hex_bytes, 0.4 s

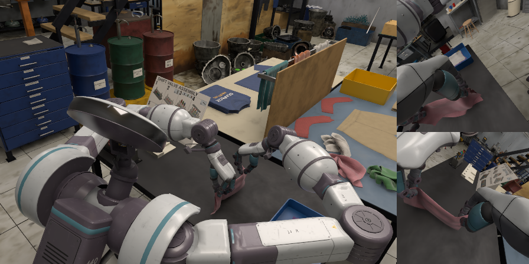R 248 811 984, 1 100 1, -76 0 65, 7, tips 21 59 149, 31 73 156, 6 99 154. L 129 813 851, 0 100 -1, -76 0 65, 0, tips 21 -45 155, 30 -62 155, 6 -60 154. Base. Camera 941, 3 53 85, 100 -5 0

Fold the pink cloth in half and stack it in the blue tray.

8054C7866800800800FFF8008008008008008008008008008164B685C800800800FFF800800800800800800800800800800800800
